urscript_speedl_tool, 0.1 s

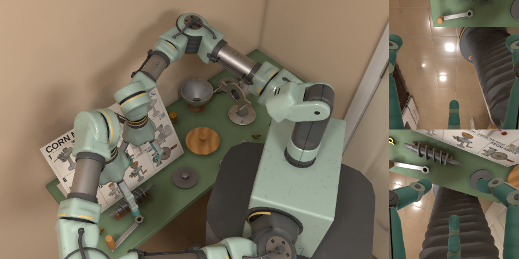R -151 982 683, 0 100 1, 86 -1 52, 70, tips 0 -43 147, 37 22 147, -37 22 147. L -193 872 497, 0 100 0, 31 0 95, 142, tips 0 82 147, 71 -41 147, -71 -41 147. Base. Camera 1227, 0 79 62, 100 0 0

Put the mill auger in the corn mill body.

speedl(in_tool([0.022, -0.061, 0.086, -0.10, 0.02, -1.20]), a=5) # right
rq_move(129) # right
set_thumb([0.000, 0.000, 0.000]) # right
set_index([0.000, 0.000, 0.000]) # right
set_middle([0.000, 0.000, 0.000]) # right
speedl(in_tool([0.000, 0.000, 0.000, 0.00, 0.00, 0.00]), a=5) # left
rq_move(0) # left
set_thumb([0.000, 0.000, 0.000]) # left
set_index([0.000, 0.000, 0.000]) # left
set_middle([0.000, 0.000, 0.000]) # left
set_base([0.000, 0.000, 0.00])
